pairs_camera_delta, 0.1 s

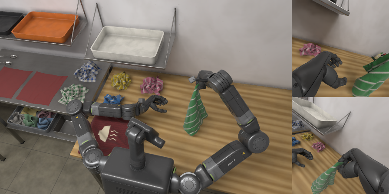R 251 -45 1171, -10 53 84, 1 -84 54, 0, tips 14 46 121, 22 57 126, 4 51 124, -13 50 122, -28 52 110. L 106 51 1374, 91 33 27, -10 78 -61, 47, tips 14 -16 124, 21 -77 125, 4 -78 126, -13 -78 121, -28 -80 110. Base. Camera 1293, -10 -62 -78

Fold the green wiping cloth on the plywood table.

R: position x=+0 y=+0 z=+0 thumb thumb_x=+3 thumb_y=+13 thumb_z=-6 index index_x=-2 index_y=-14 index_z=-5 middle middle_x=+0 middle_y=-1 middle_z=-1 ring ring_x=+0 ring_y=+0 ring_z=+0 little little_x=+0 little_y=+0 little_z=+0 | L: position x=+1 y=-1 z=+1 rotation rx=+0.0 ry=-0.1 rz=+0.1 grip=+1 thumb thumb_x=+0 thumb_y=+0 thumb_z=+0 index index_x=+0 index_y=+0 index_z=+0 middle middle_x=+0 middle_y=+0 middle_z=+0 ring ring_x=+0 ring_y=+0 ring_z=+0 little little_x=+0 little_y=+0 little_z=+0 | base forward=+0 left=+0 turn_left=+0.0
